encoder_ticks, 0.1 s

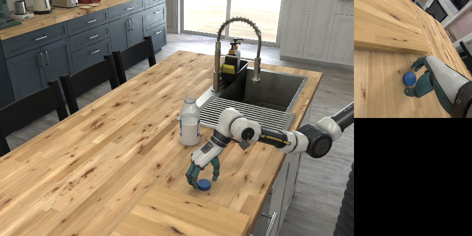R joints 60 -5 59 0 -79 -5, 710 -174 947, -1 0 -100, 99 13 -1, 61, tips 15 9 125, 24 85 126, 6 84 125, -10 40 66, -21 39 59. Torso joints 311. Camera 1082 724 1710, -26 -84 -48, -96 30 -1
2731,1994,2723,2048,1145,1995,61,15,9,125,24,85,126,6,84,125,-10,40,66,-21,39,59,311

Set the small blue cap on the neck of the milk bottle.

2724,1995,2717,2048,1159,1994,55,15,12,125,24,81,126,6,80,125,-10,40,66,-21,39,59,311
